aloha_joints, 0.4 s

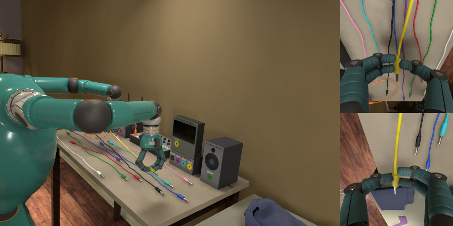R joints 38 98 -32 111 91 -88 31, 359 -472 123, -1 -13 -99, 100 -5 0, 5, tips 0 -13 129, 12 9 130, -12 10 130. L joints 91 34 -71 89 86 -99 71, 462 56 112, 1 14 -99, -100 3 0, 5, tips 0 13 130, 12 -9 130, -12 -10 132. Torso joints 484. Base. Camera -195 -1177 554, 65 73 -22, 76 -64 9
[1.590, 0.601, -1.237, 1.553, 1.500, -1.722, 1.233, 0.04, 0.000, 0.013, 0.130, 0.012, -0.009, 0.130, -0.012, -0.010, 0.132, 0.667, 1.709, -0.554, 1.945, 1.592, -1.544, 0.544, 0.04, 0.000, -0.013, 0.129, 0.012, 0.009, 0.130, -0.012, 0.010, 0.130, 0.484, 0.000, 0.000, 0.000]

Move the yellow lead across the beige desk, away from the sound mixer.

[1.621, 0.623, -1.254, 1.869, 1.590, -1.721, 1.568, 0.00, 0.000, -0.005, 0.117, 0.012, 0.003, 0.122, -0.012, 0.007, 0.121, 0.520, 1.839, -0.577, 1.967, 1.633, -1.353, 0.405, 0.00, 0.000, 0.002, 0.118, 0.012, -0.004, 0.122, -0.012, -0.004, 0.122, 0.485, 0.000, 0.000, 0.000]
